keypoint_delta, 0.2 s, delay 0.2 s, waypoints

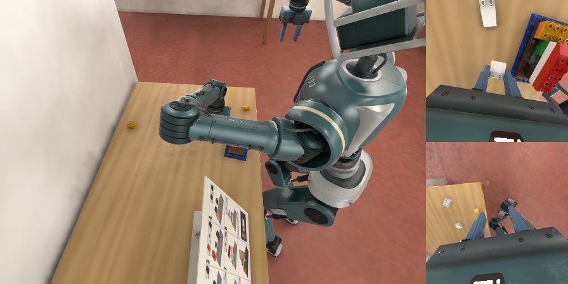R 332 506 958, 0 100 1, 100 0 7, 50. L 18 724 625, 0 100 0, 97 0 -23, 30. Base. Camera 815, 1 79 61, 100 -2 0

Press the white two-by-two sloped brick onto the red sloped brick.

R500500500 L580440511470500505530500491 B500500500
